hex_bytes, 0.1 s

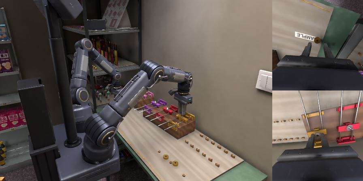R 272 566 1039, 0 100 0, -49 0 87, 22. L -157 644 1353, 0 100 0, -64 0 77, 42. Base. Camera 1522, -1 37 93, 100 2 0

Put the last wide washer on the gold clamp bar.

800800800800800800FFF8008008008008008009D2800800800
